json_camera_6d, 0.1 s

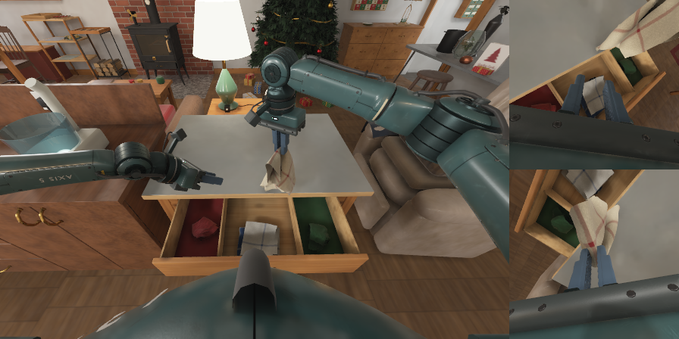R 74 -59 523, 11 70 71, -79 -37 49, 10. L -115 26 535, 62 21 75, 69 31 -66, 28. Base. Head 0 45. Camera 1320, 0 -71 -71
{"right": {"position": [0.074, -0.059, 0.523], "rotation": [-0.599, 0.614, -0.514, -0.793, -0.367, 0.486], "gripper": 0.010}, "left": {"position": [-0.115, 0.026, 0.535], "rotation": [0.371, -0.927, -0.053, 0.687, 0.313, -0.656], "gripper": 0.028}, "base": [0.000, 0.000, 0.000], "head": [-0.001, 0.786]}

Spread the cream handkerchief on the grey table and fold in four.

{"right": {"position": [0.069, -0.076, 0.534], "rotation": [-0.680, 0.570, -0.462, -0.723, -0.415, 0.552], "gripper": 0.006}, "left": {"position": [-0.100, 0.018, 0.531], "rotation": [0.429, -0.891, -0.146, 0.668, 0.422, -0.612], "gripper": 0.028}, "base": [0.000, 0.000, 0.000], "head": [-0.001, 0.787]}
